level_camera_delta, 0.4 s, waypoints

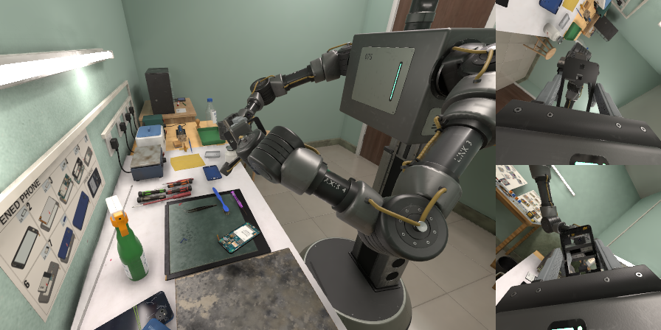R 3 236 657, 40 -29 -87, -49 -87 7, 63. L -22 248 635, -21 20 96, -48 -87 8, 63. Camera 521, 0 48 88, 100 0 0

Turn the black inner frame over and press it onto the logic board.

R500499500500500500512 L501501500500500500498
